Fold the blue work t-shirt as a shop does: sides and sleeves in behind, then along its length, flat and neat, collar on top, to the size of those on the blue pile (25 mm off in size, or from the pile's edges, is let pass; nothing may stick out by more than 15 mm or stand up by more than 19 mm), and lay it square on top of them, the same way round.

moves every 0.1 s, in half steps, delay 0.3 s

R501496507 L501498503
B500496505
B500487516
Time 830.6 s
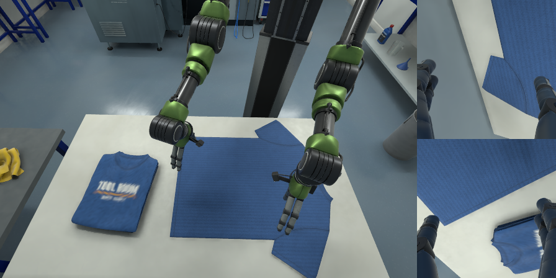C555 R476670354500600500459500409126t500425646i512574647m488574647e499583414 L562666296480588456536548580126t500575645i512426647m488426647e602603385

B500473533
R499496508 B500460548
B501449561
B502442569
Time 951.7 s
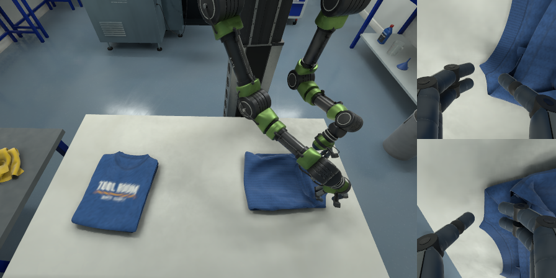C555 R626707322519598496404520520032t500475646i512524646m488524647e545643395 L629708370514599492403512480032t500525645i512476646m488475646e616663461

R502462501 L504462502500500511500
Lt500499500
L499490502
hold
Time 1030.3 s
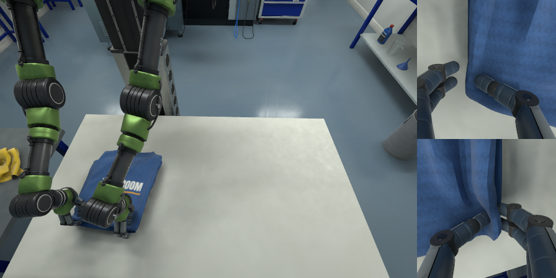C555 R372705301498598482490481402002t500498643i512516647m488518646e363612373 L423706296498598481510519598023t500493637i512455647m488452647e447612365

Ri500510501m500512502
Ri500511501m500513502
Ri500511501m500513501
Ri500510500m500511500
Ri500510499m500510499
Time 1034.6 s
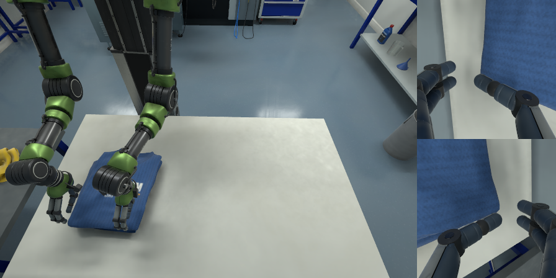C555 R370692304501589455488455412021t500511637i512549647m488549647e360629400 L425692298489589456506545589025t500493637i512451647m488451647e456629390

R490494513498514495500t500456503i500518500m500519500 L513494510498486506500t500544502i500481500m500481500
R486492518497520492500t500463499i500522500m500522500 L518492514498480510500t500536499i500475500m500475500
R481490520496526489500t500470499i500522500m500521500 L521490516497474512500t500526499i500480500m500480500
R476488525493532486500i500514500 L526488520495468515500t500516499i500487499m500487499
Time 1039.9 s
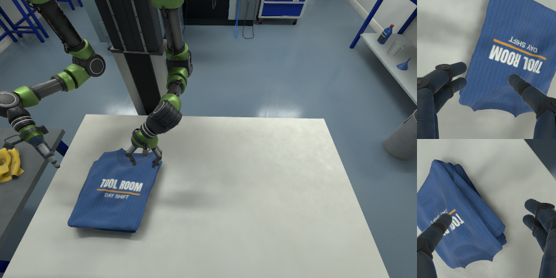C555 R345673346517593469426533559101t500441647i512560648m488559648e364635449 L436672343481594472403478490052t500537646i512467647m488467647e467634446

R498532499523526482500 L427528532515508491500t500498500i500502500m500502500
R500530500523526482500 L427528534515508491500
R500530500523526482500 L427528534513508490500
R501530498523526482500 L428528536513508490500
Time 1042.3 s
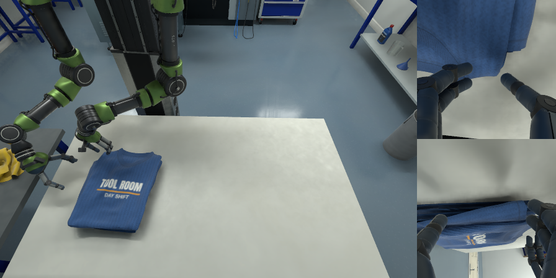C555 R345699344557582501502497600108t500437646i512562646m488562647e356636435 L376696372509600499401509509038t500528646i512473647m488473647e460636420

R501498503
hold
L501500503
L501502503
L503508503
L503514503
L502522505
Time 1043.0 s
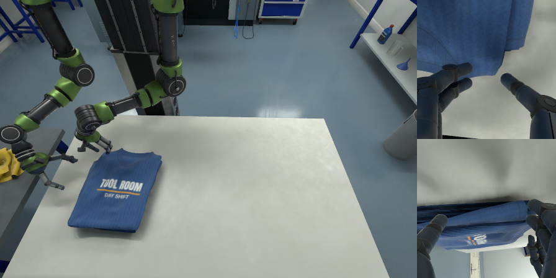C555 R345699344557582501503496600108t500437646i512562646m488562647e356636435 L376697373509600499401509509038t500528646i512473647m488473647e460636420

L500526504
L500528504
L501528503
L502528501
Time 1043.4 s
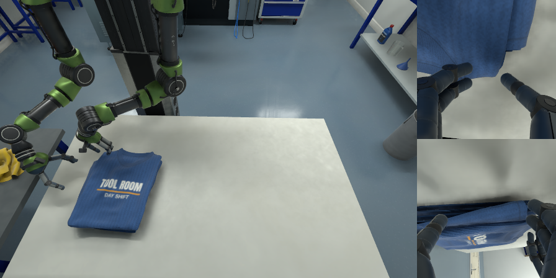C555 R345699344557582501503496600108t500437646i512562646m488562647e356636435 L376699373509600499401509509038t500528646i512473647m488473647e460636420

L502526501
L502522501
L502516501
L501512503
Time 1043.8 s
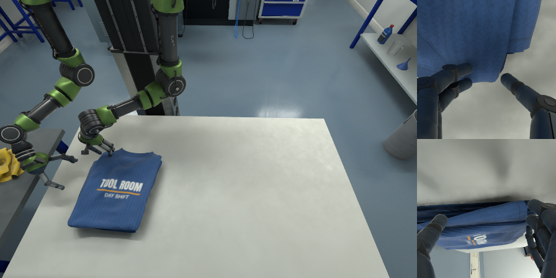C555 R345699344557582501503496600108t500437646i512562646m488562647e356636435 L376704373509600499401509509038t500528646i512473647m488473647e460636420

hold
hold
hold
Lt500494500i500504501m500504500
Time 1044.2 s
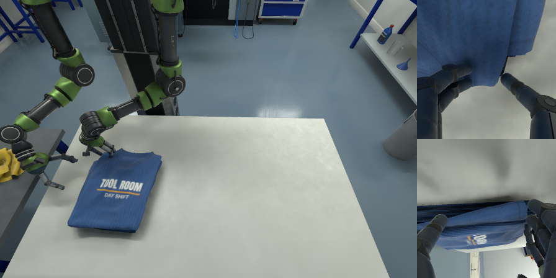C555 R345699344557582501503496600108t500437646i512562646m488562647e356636435 L376706373509600499401509509038t500528646i512473646m488473647e459636420

L504504502m500505500
Lt500494500m500505500
Lt500500499i500499500m500506500
Lm500506500
L503506503502502501500m500506500
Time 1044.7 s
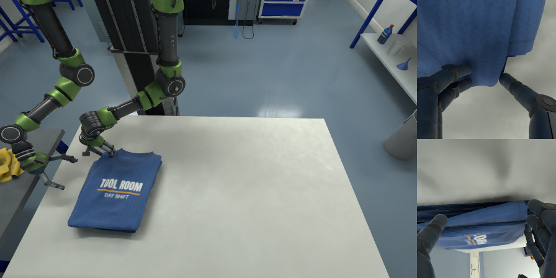C555 R346699344557582501503496600108t500437646i512562646m488562647e356636435 L375706373509600498401509509034t500525646i512473646m488475647e459636420

L503504503501502498500m500506500
Lt500498500i500500501m500502499
L501504503501500498500t500495499i500503500m500505498
L501504503501500498500t500492498i500505499m500507497
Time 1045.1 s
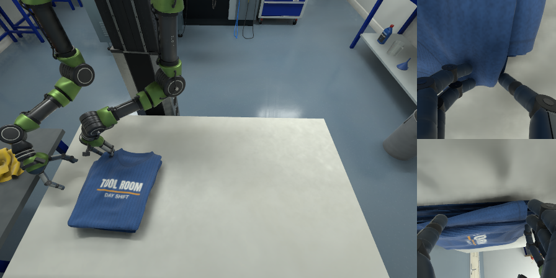C555 R345699344557582501503496600108t500437646i512562646m488562647e356636435 L376706373509600499401509510032t500525645i512473646m488478647e459636420

L501504503500500496500
L503504503501500494500t500496499i500503500m500503500
L503504503499500493500i500503500
L506504502t500497500
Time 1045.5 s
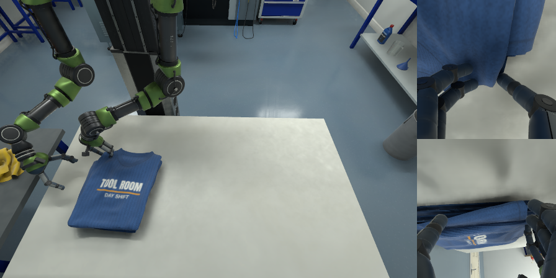C555 R345699344557582501503496600108t500437646i512562646m488562647e356636435 L375706373511599499401511510026t500522645i512474646m488483645e458636419

Li500504500m500501500
Lt500496500
Lt500496499
Lm500502500
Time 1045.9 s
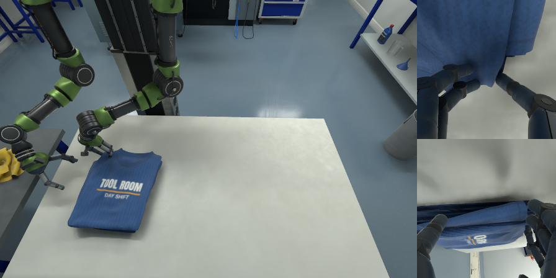C555 R345699344557582501503496600108t500437646i512562646m488562647e356636435 L375706373513599498401514510024t500521644i512475646m488485646e457636419

Lt500496499i500505499
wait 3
Lt500496499
L503502503
L503500503
L506494502501500503500
L506488502502500505500t500497499i500504499m500502499
L506478501502500510500t500497499i500504499m500503499
L509472499503500514500t500496499i500504499m500503499
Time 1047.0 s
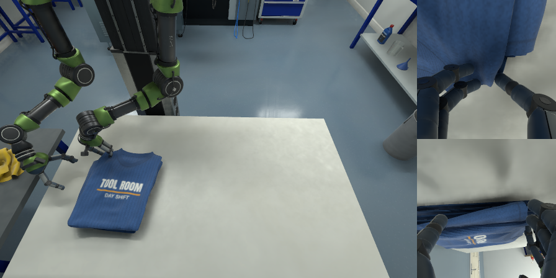C555 R345699344557582501503496600108t500437646i512562646m488562647e356636435 L376706373514599498402514510020t500518644i512476646m488486646e457636419

L510466498501500518500t500496499i500504500m500503499
L512464498501500518500t500496499i500504500m500504499
L512464498501500518500t500495499i500504500m500504499
L510468498501500513500t500495499i500504499m500505499
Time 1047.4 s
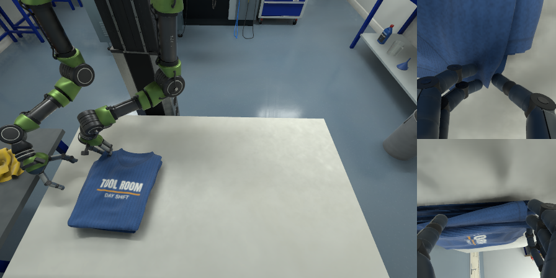C555 R345699344557582501503496600108t500437646i512562646m488562647e356636435 L376703373510599499401510510013t500515643i512480645m488488645e459636420

L507478499500500511500t500495499i500505499m500505499
Lt500495499i500505499m500505499
Lt500494498i500506499m500506499
Lt500493497i500506498m500507498
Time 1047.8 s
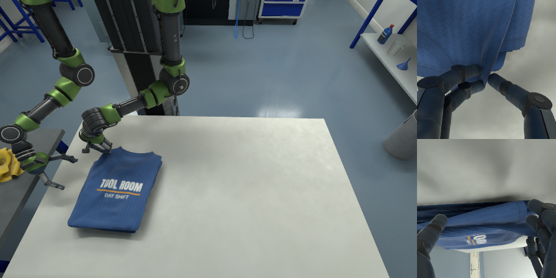C555 R345699344557582501503496600108t500437646i512562646m488562647e356636435 L377698373501600500401501510004t500509642i512485645m488492644e464636423

Lt500492496i500506498m500508497
Lt500490496i500507498m500509496
hold
L502498501t500489495i500508497m500510496
R504498502 L502496501502500501500t500488494m500511495
L504492500501500503500t500487494i500509496m500512495
R506498501 L507486499502500505500
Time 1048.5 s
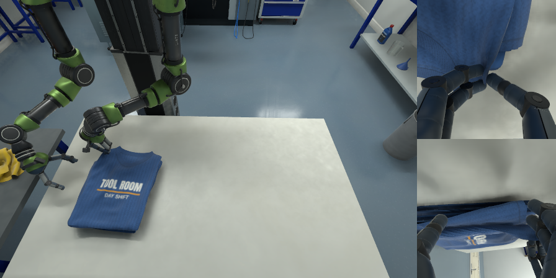C555 R345699344557582501503496600108t500437646i512562646m488562647e356636435 L378697372498600500401498510000t500508643i512489645m488493645e465636423

R508498501 L510482498501500509500
R511498500 L513474495502500512500
R514498502 L516470494501500513500
R515498500 L517466490500500515500i500509497
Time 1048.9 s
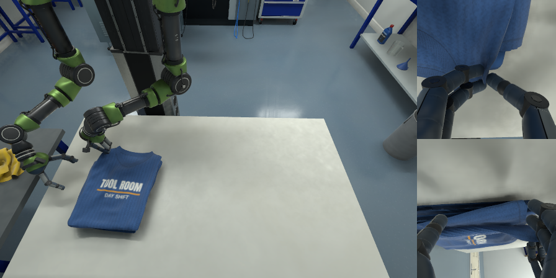C555 R346699344557582501503496600108t500437646i512562646m488562647e356636435 L378695372497600500401497510000t500508643i512489644m488494645e465636424

R517498501 L520466489502500516500
R517498501 L520468489502500516500
R517496501 L520468489502500516500i500510496
R518496499 L521470487502500516500
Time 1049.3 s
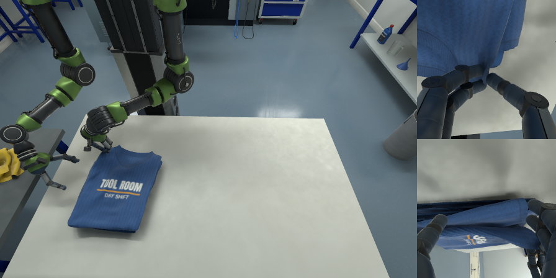C555 R348699344557582501503496600108t500437646i512562646m488562647e356636436 L380691371489599501401489510000t500508643i512489645m488494645e467636426

R516496498 L523470486502500516500
R516498498 L526472485502500516500
R515498500 L526472485502500516500
R517498501 L526474485502500516500
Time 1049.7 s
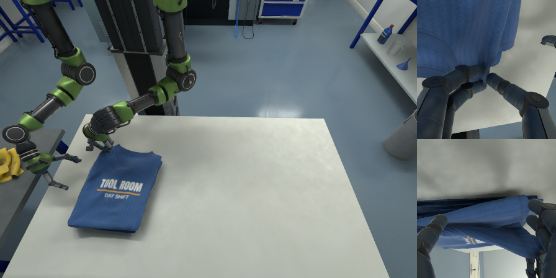C555 R350699344557582502503496600108t500437646i512562646m488562647e357636437 L383686369481598502402481510000t500508643i512489645m488494645e470636428

R515498500 L526476485500500515500
R513498501 L523480486501500513500
R510498502 L520484489500500511500t500486493
R508498501 L515488491
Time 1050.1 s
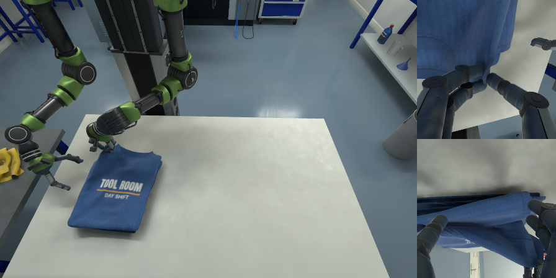C555 R353699344557582502503496600108t500437646i512562646m488562647e357636437 L387682366472596503404472510000t500508643i512489645m488494645e471636431

L509492495500500504500
hold
hold
hold
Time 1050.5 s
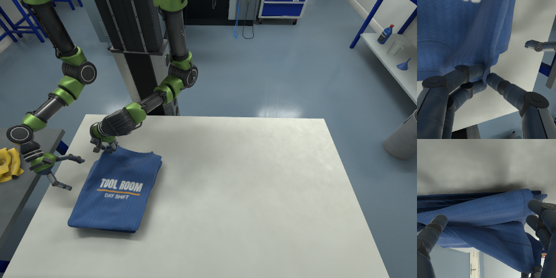C555 R354698343557582501503496600108t500437646i512562646m488562647e357636438 L389679364467594503406467510000t500508643i512489645m488494645e472636433

L501498503
hold
Rt500506500i500493500m500493500
R505498504501500498500t500511500i500487500m500488500 L502498501
R508498506t500511500i500487500m500488500 L504498500499500502500
R517498507t500511500i500487500m500488500 L505496498
R524500510502500496500t500510500i500494500m500495500 L508494497501500503500
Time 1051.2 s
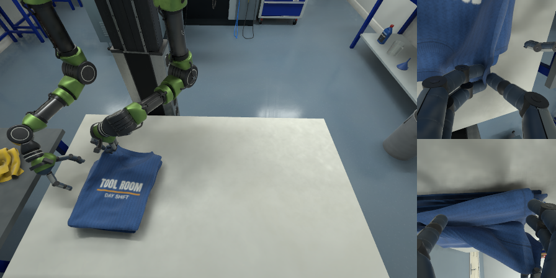C555 R354698343557582501503496600106t500438646i512561646m488561647e357636438 L390679364466594503406466510000t500508643i512489645m488494645e472636433

R533500514502498494500t500504499i500494500m500495500 L511492496501500503500
R539500517502498494500t500504499m500496500 L514490493500500504500
R541500516503498493500t500503500i500496500m500496500 L515490491
R543500516503498493500t500502500i500499500m500498500 L517488490500500504500
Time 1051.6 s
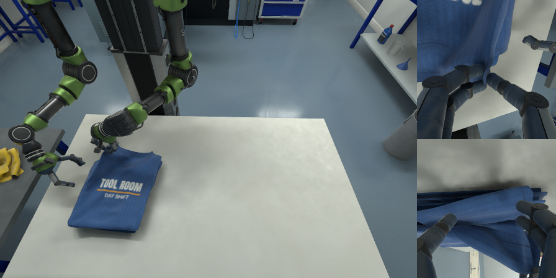C555 R356698344558581502503496600078t500452646i512546646m488547647e358636439 L390679363466594503407465510000t500508643i512489645m488494645e471636433

R539502515503498493500m500499500 L517488490500500504500
R537502516504498491500 L518488488500500504500
R532502512506498492500 L517488490500500504500
R528504510506498492500 L516488489500500504500
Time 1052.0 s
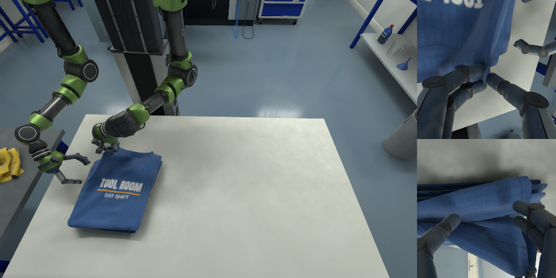C555 R362699346561579504502494600070t500456645i512542646m488543647e358636441 L392677362464593504407463510000t500508643i512489645m488494645e471636434

R524504506503496493500 L516488489500500504500
R518508503503496493500 L517488490500500504500
R514516502501498492500 L517488492
R510522502 L515490491500500504500
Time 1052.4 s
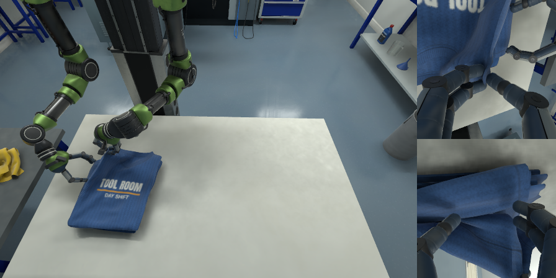C555 R367699348564576507500491600070t500456645i512543646m488543647e358636442 L395676360461592504408461509000t500508643i512489645m488494645e471636434

R508526501501500494500 L512490492
R506524502 L509492493
R504518502
R502512501 L504496500
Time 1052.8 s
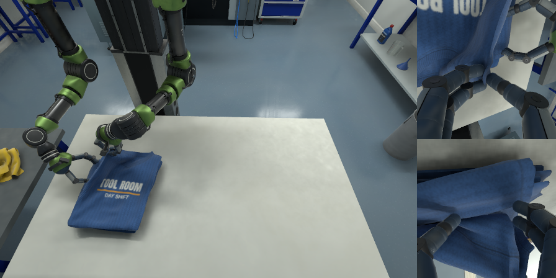C555 R370701349567574509498490599070t500456645i512543646m488543647e358636441 L397674358459591504409459509000t500508643i512489645m488494645e470636434

hold
hold
R501502503
hold
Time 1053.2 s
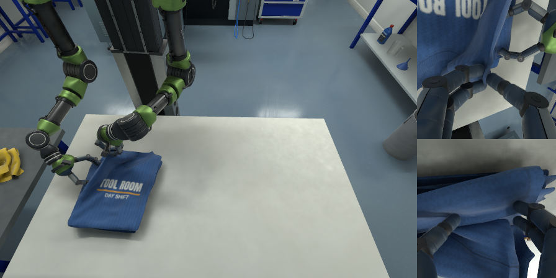C555 R371704349568572509498490599070t500456645i512543646m488543647e357636440 L398673357458591504410458509000t500508643i512489645m488494645e470636433

hold
Rt500499501i500500501
R504502502
R508502501
R513502501
R516502503
R519502502t500498500
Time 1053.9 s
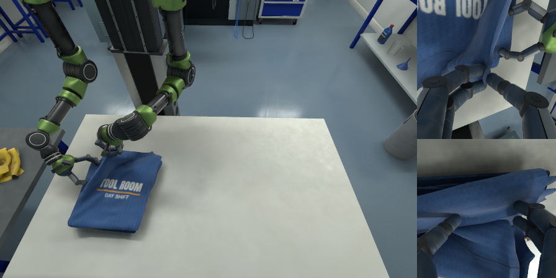C555 R371704348568572508498490599070t500457646i512543647m488543647e357636439 L398673357458591504410458509000t500508643i512489645m488494645e470636433

R519502502
R519502502
R519502502i500499500
R519502502i500499499
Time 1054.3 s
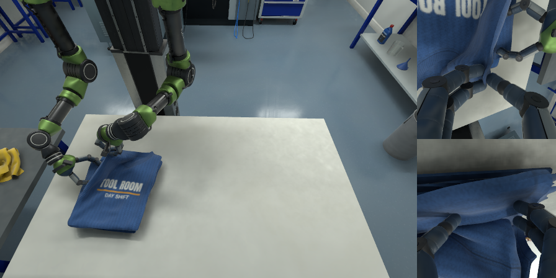C555 R372704348568572508498490599070t500456646i512543647m488543647e357636440 L398673357459591504410458509000t500508643i512489645m488494645e470636433

R519502502
R519502502
R516502503
hold
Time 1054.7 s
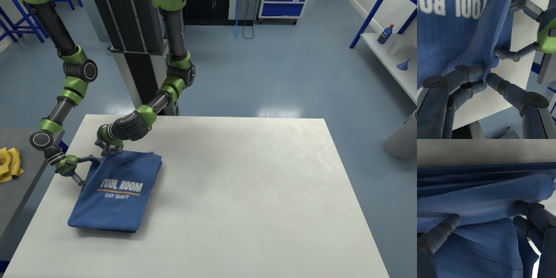C555 R375704348568573508498490599071t500456646i512543647m488543647e357636440 L398673357458591504410458509000t500508643i512489645m488494645e470636433

hold
hold
Ri500501501
hold
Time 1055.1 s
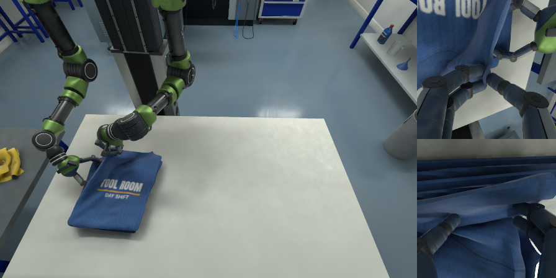C555 R377704348568573508498490599070t500455646i512542646m488543647e357636441 L398673357458591504410458509000t500508643i512489645m488494645e470636433

Rt500500499
hold
hold
hold
R503502503t500501501
hold
hold
hold
Ri500500499
R505502504
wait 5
Ri500500501
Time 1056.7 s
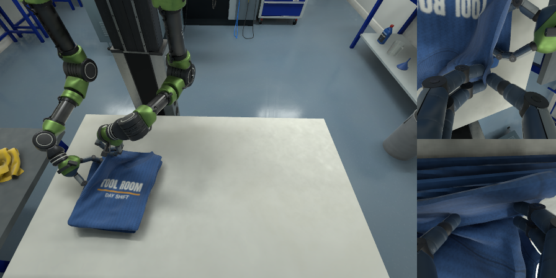C555 R377704348568572508498490600070t500456645i512543647m488543647e357636441 L398673357458591504410458509000t500508643i512489645m488494645e470636433

hold
hold
Ri500499500
Ri500499500
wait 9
R507502505
R509502504
R514502504
R516502503
R519502502
R519502502i500499500
R519502502
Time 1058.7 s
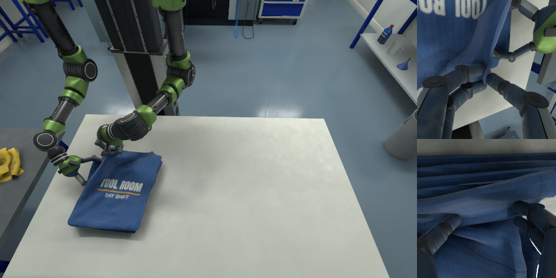C555 R378704348568572508498490599070t500456646i512543647m488543647e357636441 L398673357458591504410458509000t500508643i512489645m488494645e470636433

R519502502t500499500
R519502502
R518502503
R518502503
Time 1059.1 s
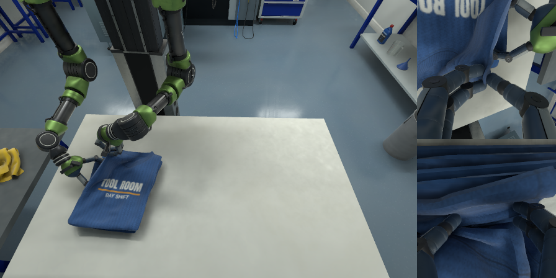C555 R380704347568573508498490599070t500457646i512543647m488543647e357636441 L398673357458591504410458509000t500508643i512489645m488494645e470636433

hold
R512502503
hold
hold
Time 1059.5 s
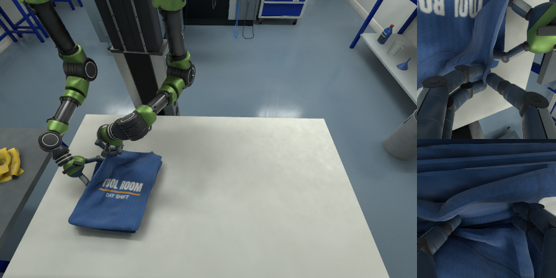C555 R383704347568573508498490599070t500456645i512543647m488543647e357636441 L398673357458591504410458509000t500508643i512489645m488494645e470636433

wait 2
Rt500499501
hold
R503502503i500501500
R500502504t500499500
hold
R496504505
R491504505
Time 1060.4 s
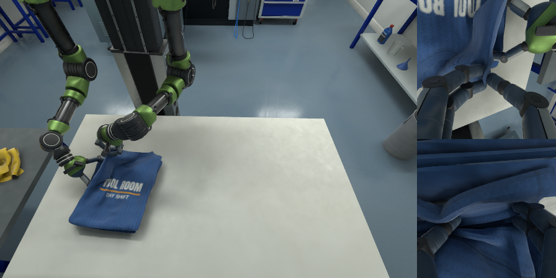C555 R383704347568573508498490600070t500456646i512543647m488543647e357636441 L398673357458591504410458509000t500508643i512489645m488494645e470636433

R484502506
R478502506
R473502506
R472502505
R472502505
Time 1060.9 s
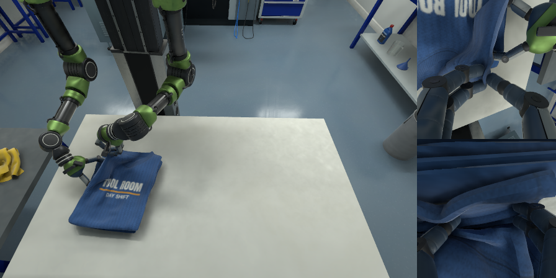C555 R382705347569572508498490600070t500456646i512543647m488543647e357636441 L399673357458591504410458509000t500508643i512489645m488494645e470636433

R471502507
R471502507t500500499
R471502507
R472502505
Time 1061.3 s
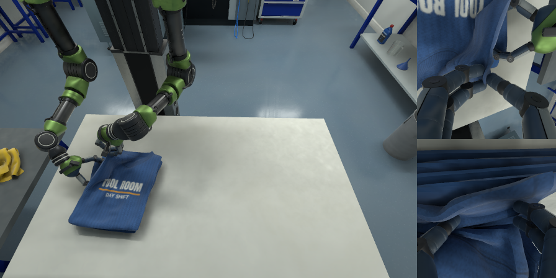C555 R378704348569572509498490599071t500455646i512543647m488543647e357636441 L398673357458591504410458509000t500508643i512489645m488494645e470636433

R474502504
R479502504
R483502504
R488498503t500500501i500499500
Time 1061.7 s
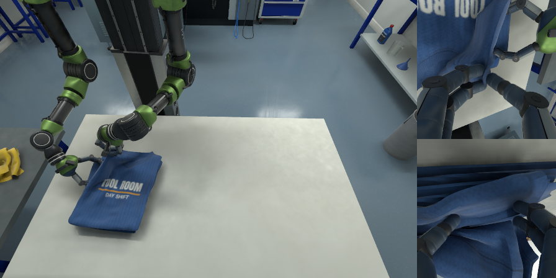C555 R374705348569572509498490599071t500456645i512543647m488543647e357636440 L398673357458591504410458509000t500508643i512489645m488494645e470636433

R492490503
R492480503
R492466503t500501500
R489460504
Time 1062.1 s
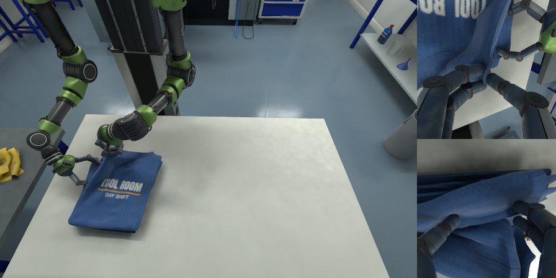C555 R371705348569572509498490599071t500456645i512543647m488543647e357636439 L398673357458591504410458509000t500508643i512489645m488494645e470636433

R488458503
R488468503
R492478503
hold
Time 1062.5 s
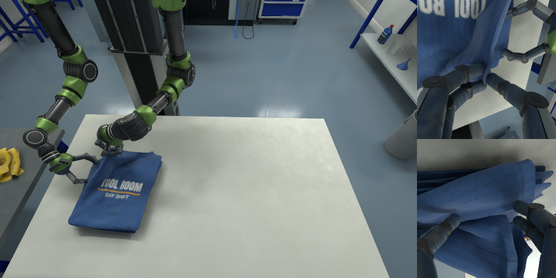C555 R370701349568572509498490599070t500456646i512543647m488543647e358636440 L398673357458591504410458509000t500508643i512489645m488494645e470636433

hold
hold
hold
hold
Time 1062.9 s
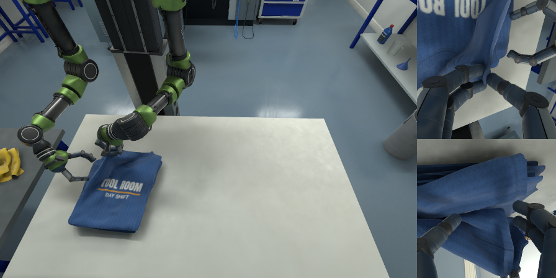C555 R368697349568572509498490599070t500456645i512543647m488543647e358636441 L398673357458591504410458509000t500508643i512489645m488494645e470636433

hold
R500500500
hold
hold
R502500501
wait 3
R501498503499498502500t500506500i500494500m500494500
R501498503497494503500t500512500i500488500m500488500
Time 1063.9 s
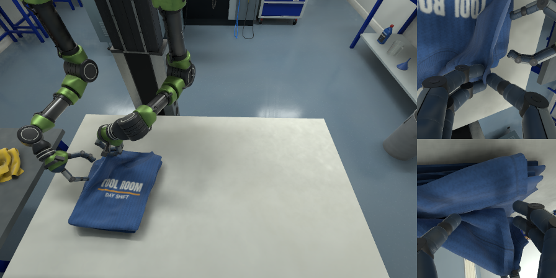C555 R368697349568572509498490599070t500456645i512543647m488543647e358636441 L398673357458591504410458509000t500508643i512489645m488494645e470636433

R500498504495488507500t500512500i500488500m500488500
R502498505492482508500t500512500i500488500m500488500
R501496507488474512500t500502500i500498500m500498500
R503496508486466513500t500509498i500493499m500493499
R502496510484460517500t500501500i500499500m500498500
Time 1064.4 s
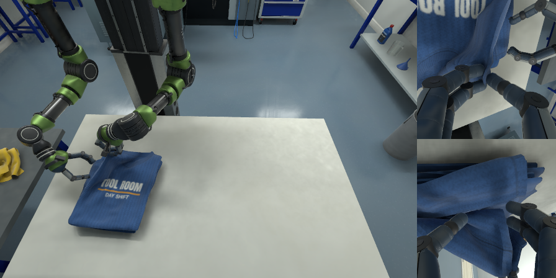C555 R368697349567574510495491599048t500467646i512532647m488533647e358636441 L398673357458591504410458509000t500508643i512489645m488494645e470636433

R502496510481456518500t500508498i500493499m500493499
R502496510479456517500t500500501i500498500m500498500
R502496510479454517500t500505499i500496499m500496499
R504496511479454517500t500511497i500491498m500491498
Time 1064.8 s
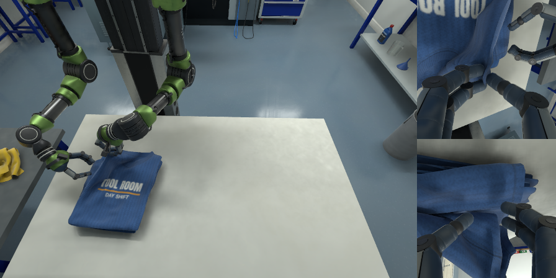C555 R369697350559580516478497597037t500473645i512527646m488527646e357636440 L398673357458591504410458509000t500508643i512489645m488494645e470636433

R502496510478454516500t500499501i500501501m500500501
R502496510478454515500m500502501
R502496510477454514500
R502494510477454512500i500502500
